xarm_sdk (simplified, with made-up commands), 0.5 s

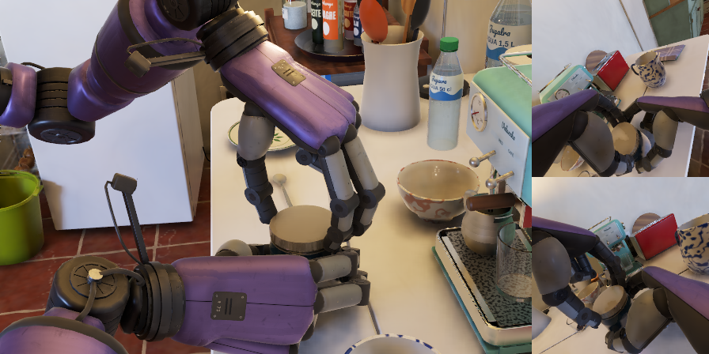R 810 196 873, 43 80 -43, 88 -48 0, 88, tips 23 25 217, 42 137 219, 11 140 220, -18 75 98, -39 73 89. L 806 190 943, -1 -1 -100, -82 57 0, 85, tips 19 -25 217, 43 -134 220, 12 -138 219, -17 -75 98, -39 -74 89. Camera 728 -545 1439, 4 87 -50, 99 -9 -7
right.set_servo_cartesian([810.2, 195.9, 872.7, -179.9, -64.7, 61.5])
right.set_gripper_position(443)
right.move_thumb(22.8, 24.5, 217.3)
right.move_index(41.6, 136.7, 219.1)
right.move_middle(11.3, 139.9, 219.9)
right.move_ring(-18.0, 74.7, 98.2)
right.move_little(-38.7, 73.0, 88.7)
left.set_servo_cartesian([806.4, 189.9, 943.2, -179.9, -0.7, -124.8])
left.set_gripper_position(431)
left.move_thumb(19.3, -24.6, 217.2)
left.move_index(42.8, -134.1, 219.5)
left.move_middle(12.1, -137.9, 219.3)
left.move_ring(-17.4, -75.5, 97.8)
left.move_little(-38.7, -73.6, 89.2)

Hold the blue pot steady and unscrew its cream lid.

right.set_servo_cartesian([810.4, 191.7, 872.3, -179.8, -64.7, 59.8])
right.set_gripper_position(368)
right.move_thumb(29.6, 53.3, 213.3)
right.move_index(40.3, 123.6, 218.0)
right.move_middle(10.2, 118.6, 214.7)
right.move_ring(-18.4, 75.2, 98.0)
right.move_little(-37.5, 72.4, 89.3)
left.set_servo_cartesian([807.4, 191.4, 943.5, -180.2, 0.0, -81.5])
left.set_gripper_position(358)
left.move_thumb(32.1, -55.3, 213.6)
left.move_index(40.1, -120.7, 217.6)
left.move_middle(10.1, -120.0, 215.2)
left.move_ring(-17.7, -76.0, 97.3)
left.move_little(-37.8, -73.5, 89.3)
